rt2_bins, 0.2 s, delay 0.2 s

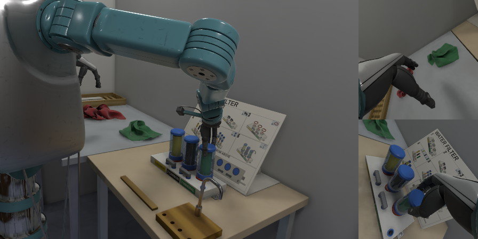R 425 -399 135, 0 0 -100, 97 23 0, 47, tips 13 14 124, 21 76 125, 4 76 126. L 459 237 246, 0 0 -100, -100 0 0, 96, tips 15 12 123, 21 -106 124, 4 -106 125. Base. Camera -364 -775 480, 81 51 -28, 55 -83 7

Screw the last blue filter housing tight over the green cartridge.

0 128 128 127 128 129 104 171 129 129 127 128 128 128 128 128 128 128 128 128 128 128 128 0 128 128 128 128 128 128 128 128 128 128 128 128
